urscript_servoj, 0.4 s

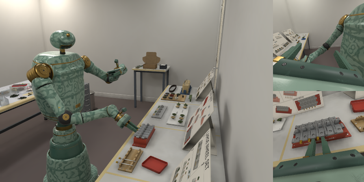R joints 37 6 -49 77 -4 -65 -103, 628 -55 847, 85 0 -52, 0 -100 0, 20. L joints 32 50 -19 125 -69 70 -87, 361 107 1157, -10 -99 -7, -96 11 -25, 110. Torso joints 342. Base. Camera 1032 -1188 1469, -32 90 -28, 94 33 -1
servoj([0.6472, 0.0974, -0.8479, 1.3432, -0.0613, -1.1396, -1.8005]) # right
rq_move(209) # right
servoj([0.5594, 0.8672, -0.3316, 2.1773, -1.2111, 1.2186, -1.5160]) # left
rq_move(0) # left
set_torso([0.342])
set_base([0.000, 0.000, 0.0000])

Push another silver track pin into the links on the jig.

servoj([0.5848, 0.2282, -0.7990, 1.5628, 0.0470, -1.2156, -1.8557]) # right
rq_move(172) # right
servoj([0.5607, 0.8667, -0.3327, 2.1771, -1.2120, 1.2183, -1.5150]) # left
